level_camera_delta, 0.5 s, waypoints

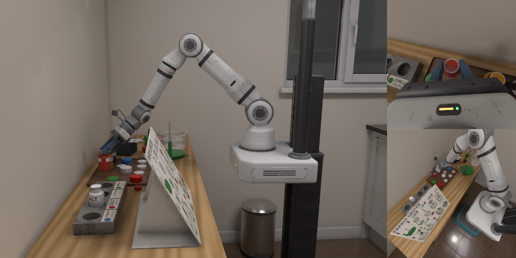R -385 385 1471, -69 66 -31, -41 1 91, 39. Base. Camera 513, 0 19 98, 100 -1 0

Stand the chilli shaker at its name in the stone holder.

R525480411500460500461 B500500500
